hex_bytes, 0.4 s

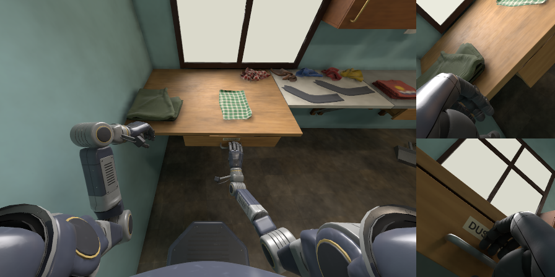R 133 682 463, 0 38 93, 0 -93 38, 37, tips 15 21 125, 21 73 126, 4 73 125, -13 73 121, -28 75 109. L -252 476 353, 2 100 8, -26 9 -96, 21, tips 15 -29 124, 21 -65 126, 4 -65 125, -12 -65 121, -28 -67 109. Base. Head 0 52. Camera 1347, 0 79 62, 100 0 0

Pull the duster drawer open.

800800800800800800CD580085B8018007998018007AA8018007AA8007FE7AD800800800800800800800C86800800800800800800800800800800800800800800800800800800800800
